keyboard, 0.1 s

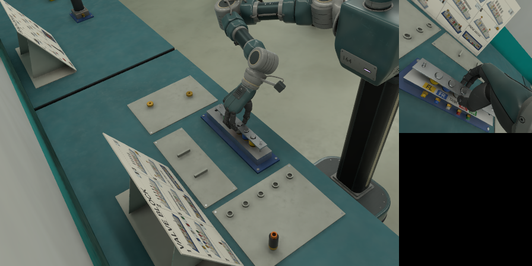R 42 852 866, -2 100 1, -84 -1 -54, 25, tips 15 26 124, 24 66 125, 6 66 125, -10 42 56, -22 41 51. Base. Camera 1733, -8 71 70, 99 11 0

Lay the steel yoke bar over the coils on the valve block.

> x1 thumb -2 -21 6 index 1 10 2 middle 0 10 3
